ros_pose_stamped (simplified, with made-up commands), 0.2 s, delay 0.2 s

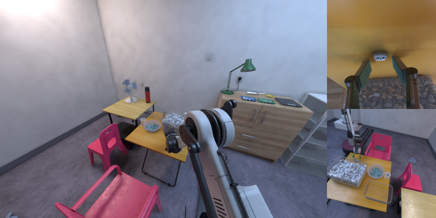R 756 455 19, 52 6 -85, -13 99 -1, 44. Base. Camera 63 237 755, 80 36 -48, 41 -91 0
pose: {position: {x: 0.7557, y: 0.4551, z: 0.0194}, orientation: {x: -0.063, y: 0.960, z: 0.014, w: 0.273}}
gripper: {position: 0.0442}
base: {forward: 0.0000, left: 0.0000, turn_left: 0.000}

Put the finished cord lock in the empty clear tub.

pose: {position: {x: 0.7537, y: 0.4549, z: 0.0228}, orientation: {x: -0.234, y: 0.934, z: 0.061, w: 0.265}}
